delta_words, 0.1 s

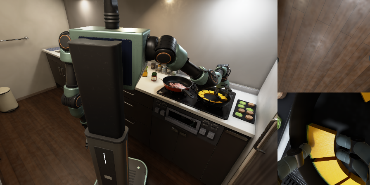R 678 555 904, 31 95 -2, -95 31 6, 35, tips 0 -26 146, 12 25 146, -12 25 146. L -401 983 813, -7 99 12, -27 9 -96, 126, tips 0 75 145, 12 -74 147, -12 -74 147. Base. Camera 1487, 1 51 86, 100 -2 0

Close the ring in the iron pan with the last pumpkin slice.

R left 2 up 14 tipaway 0 open 1t500500499i500500500m500500500 L right 0 tipaway 0 B500500500
